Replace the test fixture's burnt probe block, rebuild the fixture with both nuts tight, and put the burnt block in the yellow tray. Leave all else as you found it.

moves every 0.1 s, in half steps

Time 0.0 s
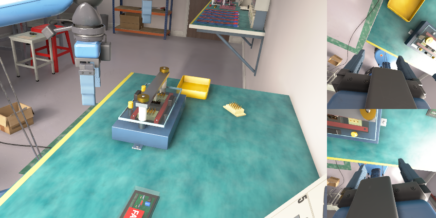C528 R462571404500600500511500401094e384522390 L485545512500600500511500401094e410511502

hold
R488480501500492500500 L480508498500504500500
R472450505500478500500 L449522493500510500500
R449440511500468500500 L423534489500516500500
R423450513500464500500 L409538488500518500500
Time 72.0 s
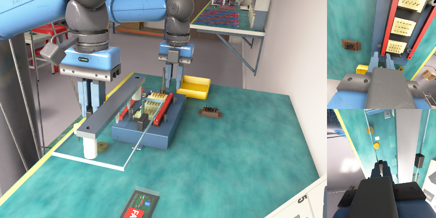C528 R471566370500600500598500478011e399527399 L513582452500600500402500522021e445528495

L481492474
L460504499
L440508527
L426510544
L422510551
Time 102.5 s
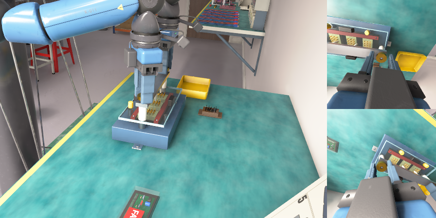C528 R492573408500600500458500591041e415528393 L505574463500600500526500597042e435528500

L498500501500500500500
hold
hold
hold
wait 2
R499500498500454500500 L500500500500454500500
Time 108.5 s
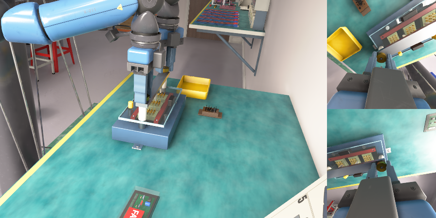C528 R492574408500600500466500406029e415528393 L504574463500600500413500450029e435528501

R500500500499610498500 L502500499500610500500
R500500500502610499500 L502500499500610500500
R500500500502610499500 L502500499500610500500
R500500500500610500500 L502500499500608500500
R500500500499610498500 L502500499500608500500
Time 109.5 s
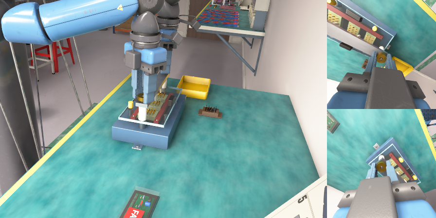C528 R492574408500600500434500575029e415528393 L504574463500600500497500600029e435528500

R500500500500562500500 L500500500500564500500
R500500500500524500500 L500500500500524500500
hold
hold
hold
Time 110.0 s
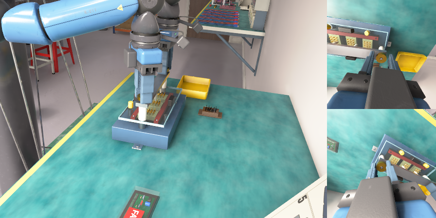C528 R492574408500600500458500591029e415528393 L504574463500600500526500597042e435528500

hold
hold
hold
hold
R499498498500454500500 L500500500500454500500
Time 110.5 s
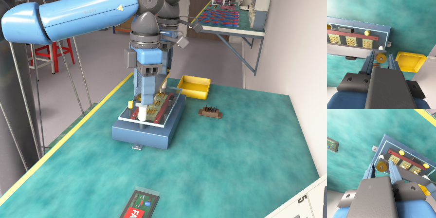C528 R492574408500600500454500589042e415528393 L504574463500600500521500598042e435528500

R499498498500408500500 L500500500500408500500
R500500500500392500500 L500500500500392500500
R501500502500390500500 L500500500500390500500
R500500500500390500500 L500500500500390500500
R500500500500390500500 L500500500500392500500
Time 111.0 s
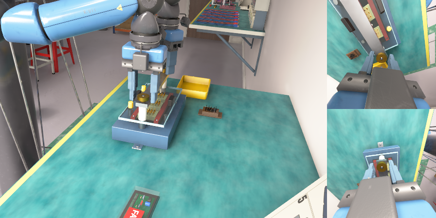C528 R492574408500600500400500507042e415528393 L505574463500600500428500569042e435528500

R500500500498392501500 L500498500500392500500
R500498500498392501500 L500498500500390500500
R500498500500390500500 L500500500500390500500
R500500500500390500500 L498500501500392500500
R498500501501392502500 L498500501500392500500
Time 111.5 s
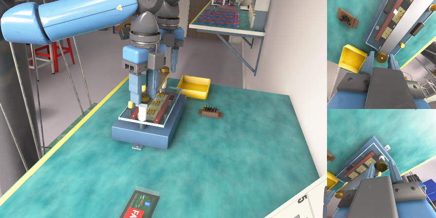C528 R492574408500600500443500418042e415528393 L504574463500600500404500474042e435528501

R498500501499392503500 L500500500500390500500
R500500500498390501500 L500500500500390500500
R500500500500390500500 L500498500500390500500
R500500500500390500500 L500498500500390500500
R500498500500392500500 L499500498500392500500
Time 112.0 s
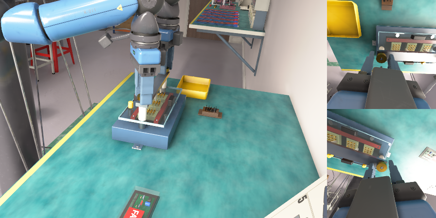C528 R492574408500600500542500409042e415528393 L504574463500600501474501403042e435528501

R500498500500392500500 L500500500498392501500
R500500500500390500500 L500500500498390501500
R500500500498390501500 L500500500500390500500
R500500500498390501500 L500500500500392500500
R500500500500390500500 L500498500500392500500
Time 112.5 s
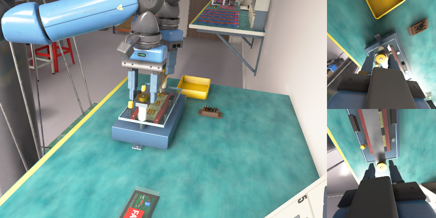C528 R492574408500600500598500479042e415528393 L505574463500600500562500421042e435528500

R499500498500392500500 L500498500500390500500
R499500498500392500500 L500500500500390500500
R500498500498390501500 L500500500500390500500
R500498500498390501500 L500500500500390500500
R500500500500392500500 L500500500500392500500
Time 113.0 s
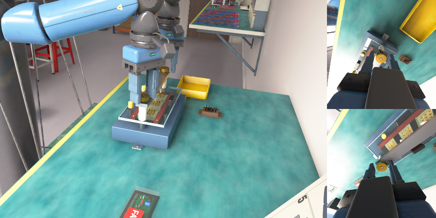C528 R492574408500600500568500574042e415528393 L505574463500600500599500513042e435528500

R500500500500392500500 L500500500500392500500
R500500500500400500460 L499498498500400500460
R500500500500438500460 L499498498500438500460
R500500500500476500460 L500500500500478500460
hold
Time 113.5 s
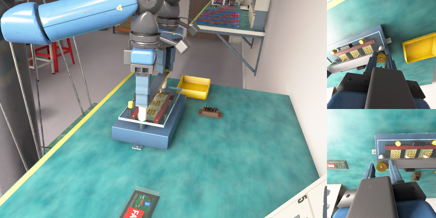C528 R492574408500600500504500600039e415528393 L504574463499600500568500574027e435528500

L500500500500498500472
R498498501500502500468
hold
hold
hold
R500498500500546500500 L500500500499548498500
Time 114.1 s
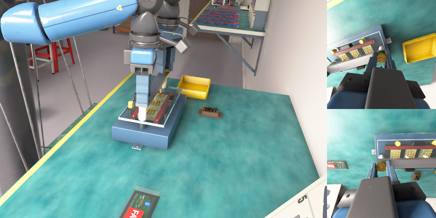C528 R492574408500600500505500600028e414528393 L504574463499600500567500574027e435528500

R500500500500592500500 L500500500499594498500
R500500500500608500500 L500500500500608500500
R500500500500608500500 L500500500500608500500
R500500500500608500500 L501500502500608500500
R500500500500610500500 L501500502500610500500
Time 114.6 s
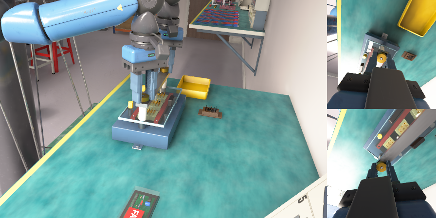C528 R492574408500600500584500554028e415528393 L504574463499600500599501487027e435528500

R500500500500610500500 L501500502500610500500
R500500500502610499500 L501500502500610500500
R500500500501610497500 L503500501500610500500
R500500500499610498500 L503500501500608500500
R500500500500610500500 L503500501500608500500
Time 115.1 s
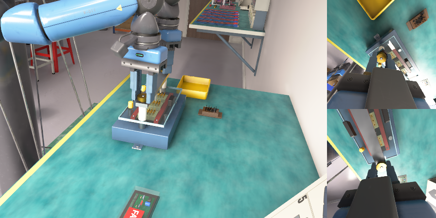C528 R492574408500600500589500454028e415528393 L504574463499600500540500408027e435528500

R500500500500610500500 L503500501500610500500
R500500500500608500500 L503500501500610500500
R500500500500608500500 L502500499500610500500
R500500500500610500500 L502500499500610500500
R500500500499610498500 L502500499500608500500
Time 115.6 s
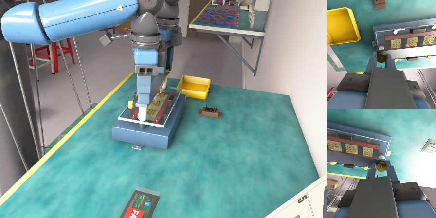C528 R492574408500600500506500400028e415528393 L504574463500600500441500419027e435528501

R502500499499610498500 L502500499500608500500
R502500499500610500500 L502500499500610500500
R502500499502610499500 L502500499500610500500
R502500499502608499500 L501500497500610500500
R502500499499608498500 L501500497500610500500
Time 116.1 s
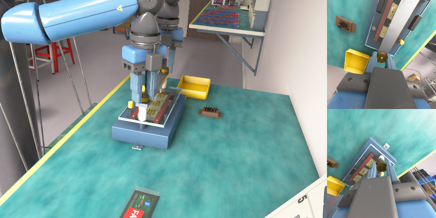C528 R492574408500600500423500436028e415528393 L504574463500600500400500499027e435528501

R502500499499610498500 L501500497500610500500
R500500500501610497500 L501500497500610500500
R500500500501610497500 L499500498500608500500
R500500500502610499500 L499500498500610500500
R499500498500608500500 L499500498500610500500
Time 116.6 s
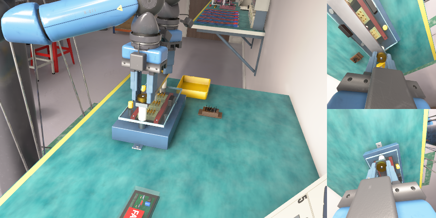C528 R492574408500600500410500543028e415528393 L505574463500600500458500591027e435528501

R499500498500608500500 L499500498500608500500
R499500498500600500514 L499500498500600500515
R499500498500564500500 L499500498500564500500
R499500498500524500500 L500500500500524500500
hold
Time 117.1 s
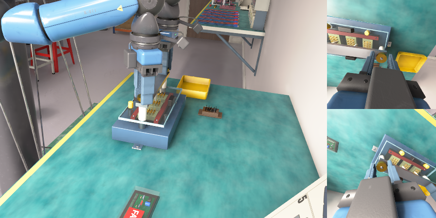C528 R492574408500600500458500591042e415528393 L505574463500600500526500597042e435528501

hold
hold
hold
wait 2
R500498500500458500500 L497500499500456500500
R500498500500414500500 L499500498500412500500
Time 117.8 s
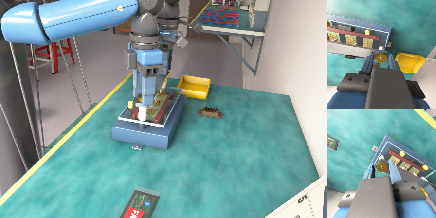C528 R492574408500600500447500585042e415528393 L504574463500600500513500599042e435528501

R500500500500396500500 L500500500500398500500
R500500500500396500500 L501500502500398500500
R500500500500396500500 L500500500500396500500
R500500500500396500500 L500498500500396500500
R500500500500396500500 L500498500500396500500
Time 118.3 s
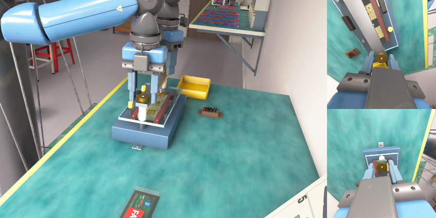C528 R492574408500600500400500503042e415528393 L505574463500600500425500566042e435528501

R498500501498396501500 L500500500500396500500
R498498501498396501500 L500500500500396500500
R500498500500396500500 L500500500500396500500
R500500500500396500500 L500500500500396500500
R500500500500398500500 L498500501500396500500
